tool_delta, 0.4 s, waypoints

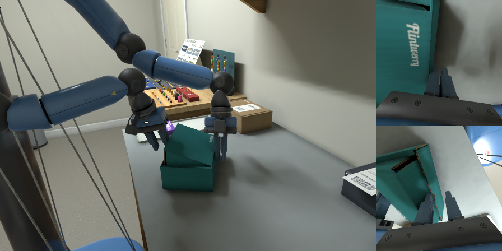R -106 352 719, 24 95 21, -96 20 20, 29. L 75 391 692, -7 94 -34, 98 0 -20, 8. Base. Camera 449, -2 38 93, 100 6 0

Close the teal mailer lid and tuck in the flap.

R522505451512505496510 L497508458500501500492 B500500500
